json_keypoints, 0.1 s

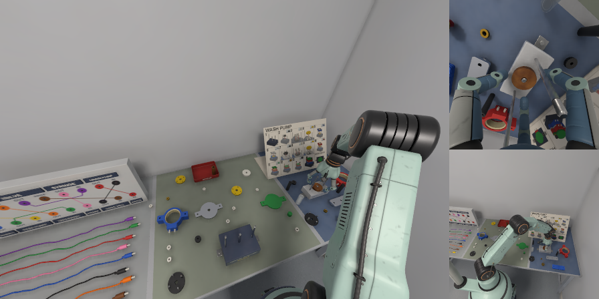R 352 -432 70, 0 1 -100, 100 -1 0, 62, tips 0 -39 147, 34 19 147, -33 20 147. Base. Camera 52 183 700, 73 -24 -64, -32 -95 0
{"arm": {"points": [352.5, -432.3, 190.4, 311.0, -431.2, 70.5, 393.2, -432.1, 70.2], "thumb": [0.0, -39.1, 146.9], "index": [34.2, 19.3, 146.6], "middle": [-33.4, 19.9, 146.8]}, "base": [0.0, 0.0, 0.000]}

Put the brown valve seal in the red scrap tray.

{"arm": {"points": [352.4, -432.3, 181.8, 316.4, -431.2, 61.9, 387.8, -432.0, 61.7], "thumb": [0.0, -33.2, 146.9], "index": [29.3, 17.3, 146.6], "middle": [-29.5, 16.9, 146.8]}, "base": [0.0, 0.2, 0.000]}
